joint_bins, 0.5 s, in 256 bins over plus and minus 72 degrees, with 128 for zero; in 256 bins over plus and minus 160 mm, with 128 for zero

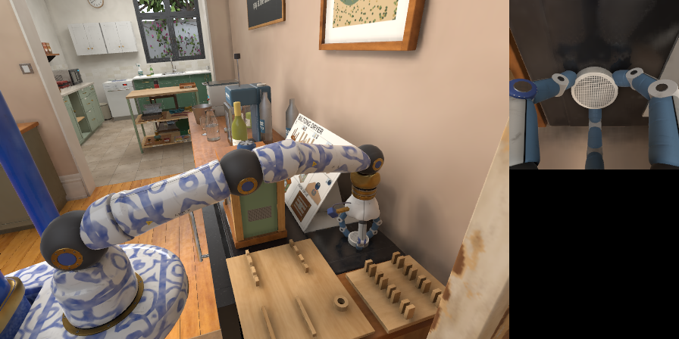R joints 2 70 14 34 -13 75 -53, 719 24 14, 3 0 -100, 51 86 2, 48, tips 0 -31 145, 27 16 145, -28 18 145. Torso joints 537. Base. Camera 303 -470 539, 21 87 -44, 96 -27 -6

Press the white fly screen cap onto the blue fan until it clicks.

130 117 129 136 129 132 127 59 128 128 128 128 128 128 128 128 128 128 128 128 128
